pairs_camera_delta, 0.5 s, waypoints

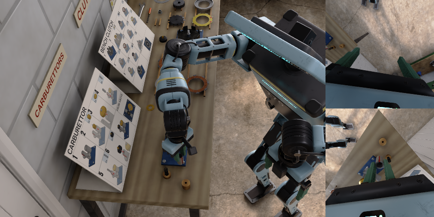R 62 169 1310, 10 63 77, -67 61 -41, 23. L 340 200 1020, 11 62 77, 54 62 -57, 110. Base. Camera 1286, -11 -62 -77

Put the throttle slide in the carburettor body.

R: position x=-31 y=-96 z=+24 rotation rx=+4.7 ry=+27.6 rz=+33.3 grip=-22 | L: position x=+0 y=-1 z=+0 rotation rx=-0.2 ry=+0.0 rz=+0.1 | base forward=+0 left=+0 turn_left=+0.0
